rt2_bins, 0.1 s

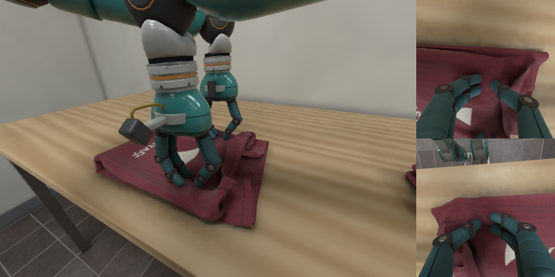R 348 151 35, 1 -8 -100, 0 100 -8, 14, tips 0 -16 145, 12 15 147, -12 15 147. L 514 163 42, -1 -8 -100, 0 -100 8, 14, tips 0 16 146, 12 -15 146, -12 -15 146. Base. Head 26 29. Camera 187 40 217, 79 38 -48, 43 -90 0

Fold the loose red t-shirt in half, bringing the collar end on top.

0 128 128 127 128 128 128 226 128 128 128 128 128 128 128 128 128 128 128 127 128 128 128 226 128 128 128 128 128 128 128 128 128 128 128 128 128 128
